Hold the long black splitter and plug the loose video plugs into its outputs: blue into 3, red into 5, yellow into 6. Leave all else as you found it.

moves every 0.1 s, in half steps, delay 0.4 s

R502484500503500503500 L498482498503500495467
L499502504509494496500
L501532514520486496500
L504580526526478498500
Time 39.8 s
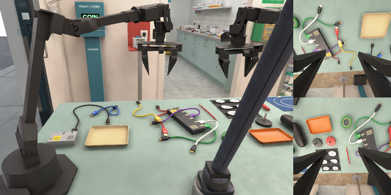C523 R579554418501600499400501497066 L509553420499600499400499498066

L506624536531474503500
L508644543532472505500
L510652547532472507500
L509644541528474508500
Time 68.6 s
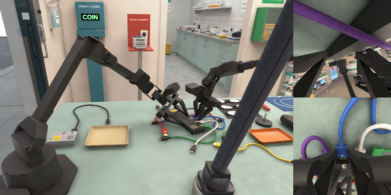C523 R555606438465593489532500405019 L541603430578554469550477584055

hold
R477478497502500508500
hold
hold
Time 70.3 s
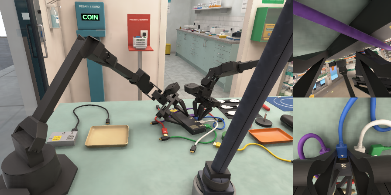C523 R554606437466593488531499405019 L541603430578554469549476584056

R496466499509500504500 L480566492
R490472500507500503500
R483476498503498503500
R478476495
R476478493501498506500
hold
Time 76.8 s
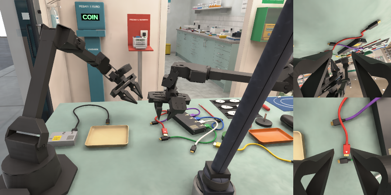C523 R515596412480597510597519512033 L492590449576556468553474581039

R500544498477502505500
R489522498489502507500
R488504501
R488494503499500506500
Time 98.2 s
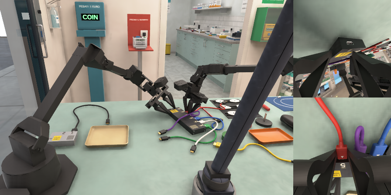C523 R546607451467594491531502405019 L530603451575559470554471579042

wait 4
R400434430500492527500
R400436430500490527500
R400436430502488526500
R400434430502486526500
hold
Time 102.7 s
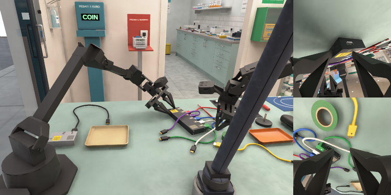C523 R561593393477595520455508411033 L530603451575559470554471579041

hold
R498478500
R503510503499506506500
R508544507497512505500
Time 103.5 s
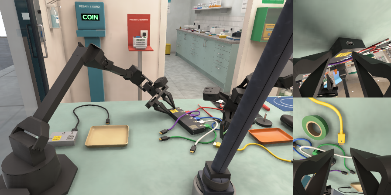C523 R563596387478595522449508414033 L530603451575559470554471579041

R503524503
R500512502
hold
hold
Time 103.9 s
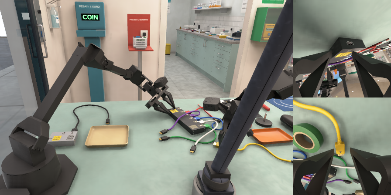C523 R564607388479595522443506418033 L530603451575559470554471579041

R500500502500500502467
hold
hold
hold
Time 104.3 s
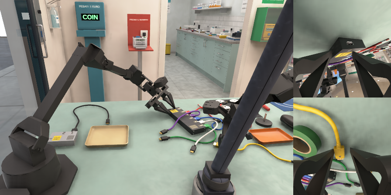C523 R564609388479595522442506418033 L530603451575559470554471579041

R500498502
hold
hold
R495444505501500506500 L484560485
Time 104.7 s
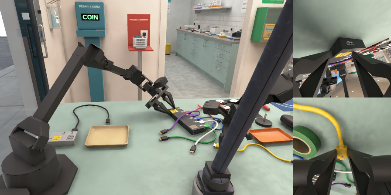C523 R564609388479595522443506418019 L530603451575559470554471579041

R492390508504500509500 L484564485491500516500
R490340512505500511500
R487306513505498515500
R491298516503494514500
R494300520503490512500
R493302532503486512500
R491312543501480512500
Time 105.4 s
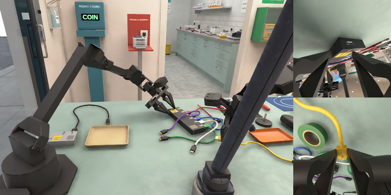C523 R565598388479595522443507418019 L530603451575559470554471579041

R483336563498472509500
R478362583493464508500
R470384603492452508500
R463408621492444508500
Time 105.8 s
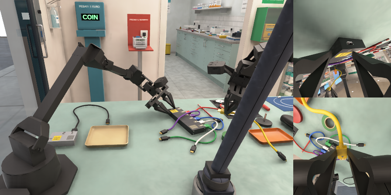C523 R564573391477595521449506414019 L530603451575559470554471579041

R465426635494440510500
R469440646499440513500
R479462652507444515500
R488480658515448519500
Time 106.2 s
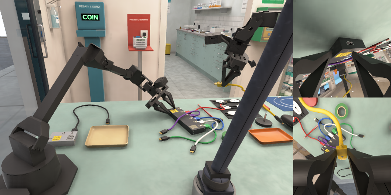C523 R561554403471595512469502405019 L530603451575559470554471579041

R495496663523452521500
R500506666528454523500
R506514656529460520500
R511514641527464519500
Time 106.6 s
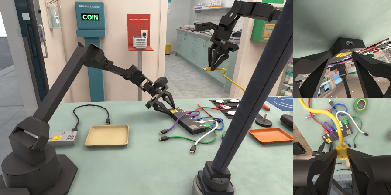C523 R556547425464593501502502400019 L530603451575559470554471579041

R510510610522472516500
R508502580515478513500
R503494549
R499488525506494507500
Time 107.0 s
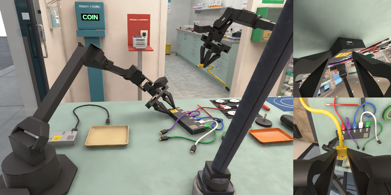C523 R557550449455589502527516405019 L530603451575559470554471579041

hold
hold
hold
hold
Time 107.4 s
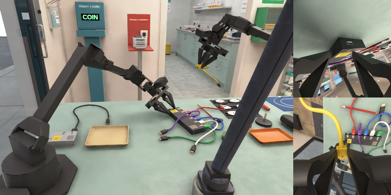C523 R558553461450587503536524410019 L530603451575559470554471579041

hold
hold
hold
hold
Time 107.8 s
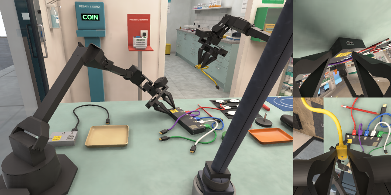C523 R558553462450586503537524410019 L530603451575559470554471579041

hold
hold
hold
hold
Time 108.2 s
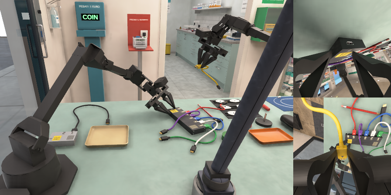C523 R558553462450586503537524410019 L530603451575559470554471579041

hold
hold
R495520503500498500500
R489560507495498497500
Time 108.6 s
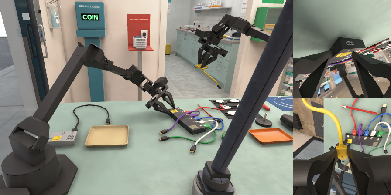C523 R558553462450586503537524410019 L530603451575559470554471579041

R486602509490496494500
R480624513488496492500
R476622513488496492500
R474616512488496494500
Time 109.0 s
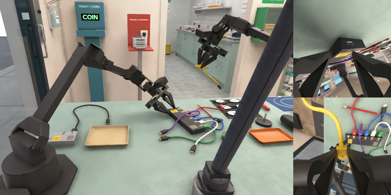C523 R558554462450587503537524410019 L530603451575559470554471579041

R477610507488496494500
R480604504489498496500
R485602499487500497500
R487598497487504497500
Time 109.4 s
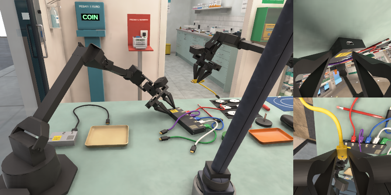C523 R556574464455589496539515409019 L530603451575559470554471579041

R484588491489506496500
R480574486491510496500
R475554481493512495500
R473536479495510497500
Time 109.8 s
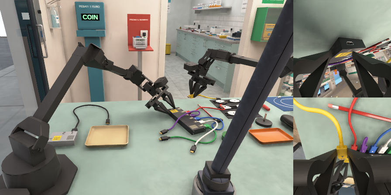C523 R553592465458590488541507409019 L530603451575559470554471579041

R476520483498508498500
R479508486500506500500
R484498491
hold
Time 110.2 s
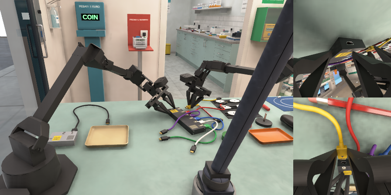C523 R551605463460591485536500407019 L530603451575559470554471579041

hold
hold
R489484498
R485476495500502502500
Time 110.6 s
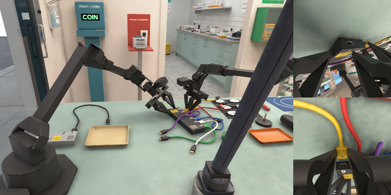C523 R549608461461591485533499406019 L530603451575559470554471579041

R483474496
R483474496
hold
R490480500
hold
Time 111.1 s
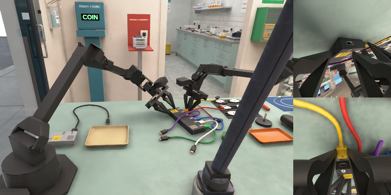C523 R548607460461591485532498405019 L530603451575559470554471579041

hold
hold
R488480501
R484478502
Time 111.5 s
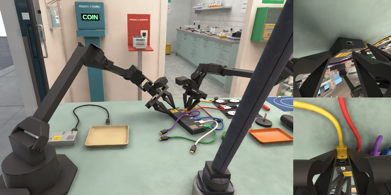C523 R547606460461591485532498405019 L530603451575559470554471579041

R482478500
R482480500
hold
R485482499
R481478496
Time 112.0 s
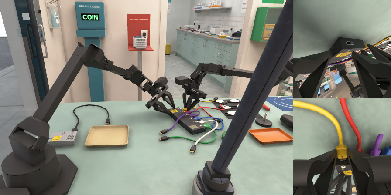C523 R546606460461591485532498405019 L530603451575559470554471579041

R476476493503500505500
R475476491
hold
hold
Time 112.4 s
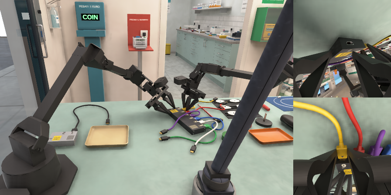C523 R545606460461591485532498405019 L530603451575559470554471579041

hold
R481476490501496506500
R483478489501496504500
R485478487
hold
R485478487501496504500
hold
R482474484499496504500
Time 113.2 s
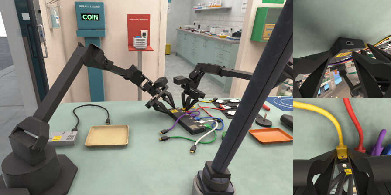C523 R545606460461591485532498405019 L530603451575559470554471579041

R478474482499496506500
hold
R477474487
hold
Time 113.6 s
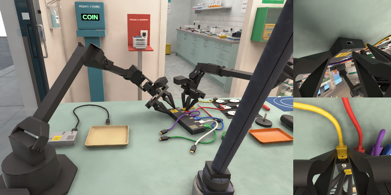C523 R545606460462591485532498405019 L530603451575559470554471579041

hold
R468462485502496510500 L487562489491498514500
R461452480505496511500 L490560490
R449446474505494515500 L492558492
R439442464504494518500 L496556493492496512500
R429436458504494520500
R424432451503492522500 L499554494
R418428446 L499552494492496510500
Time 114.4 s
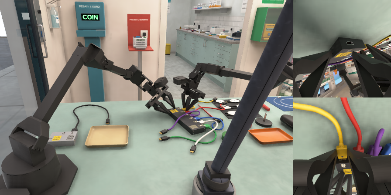C523 R545606459462591484532497405019 L530603451575559470554471579041

R416428443503492522500
R415428441
R415428441
hold
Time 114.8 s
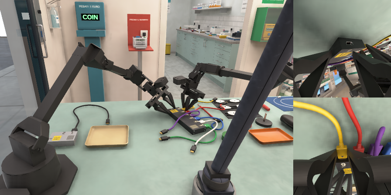C523 R544606459461591485532498405019 L530603451575559471554471579042

hold
hold
R416436437500488520500
R417442432500486520500
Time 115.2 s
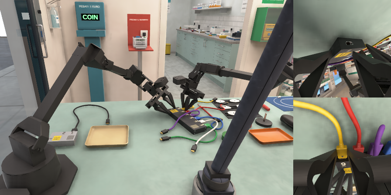C523 R544605459461591485532498405019 L530603451575559471554471579042

R414446429500484520500
R412448427500482520500
R414450425
R414450427498484519500
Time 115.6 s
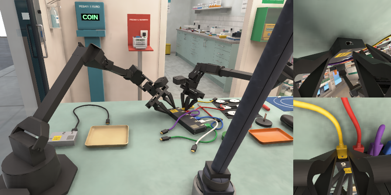C523 R544605459461591485532498405019 L530603451575559471554471579042

hold
hold
R412452425498484519500
R411454423498482519500
R409454422498482521500
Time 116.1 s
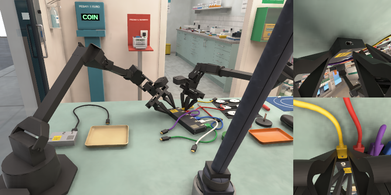C523 R544606459460590485534499406019 L530603451575559471554471579042

R406456420498482521500
hold
R408456420
hold
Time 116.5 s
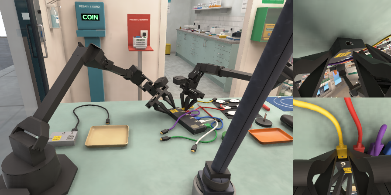C523 R543606459460590485535499406019 L530603451575559471554471579042

hold
R411456422498484517500 L499552494494496510500
R424458433499486515500 L496554493492496510500
R463462471502494508500 L489554488490500512500
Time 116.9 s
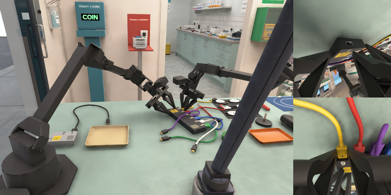C523 R543605459459590484536500407019 L530603451575559471554471579042

R492464502505500505500 L482556485490502512500
R499464506507502503500 L480556484
R499464506
R499464506
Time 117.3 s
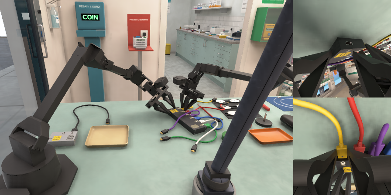C523 R543606459459590484536500407019 L530603451575559471554471579042

hold
R497462507505500503510
R493462504505500505506
R490460502
